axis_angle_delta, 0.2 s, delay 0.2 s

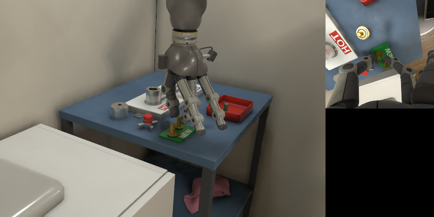R 500 139 49, 0 0 -100, -95 31 0, 20, tips 0 -22 176, 30 124 157, 0 21 178, -30 124 156. Base. Camera 51 741 369, 59 -71 -38, -75 -66 4

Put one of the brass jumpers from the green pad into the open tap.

position: 0.0 0.0 -0.2; rotation: 0.39 -0.87 -0.30 0.1; gripper: 2.0; thumb: 0.0 0.0 0.0; index: 0.0 0.0 0.0; middle: 0.0 0.1 0.0; ring: 0.0 0.0 0.1
base: 0.0 0.0 0.0
